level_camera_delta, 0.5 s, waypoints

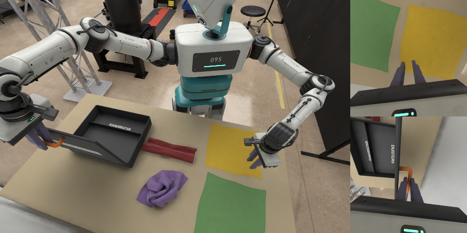R -428 444 238, -27 96 0, -28 -8 -96, 12. L 338 710 268, 0 100 0, -8 0 100, 25. Base. Camera 780, -2 79 61, 100 2 0

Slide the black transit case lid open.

R495506490506499505498 L500500500500500500501 B500500500
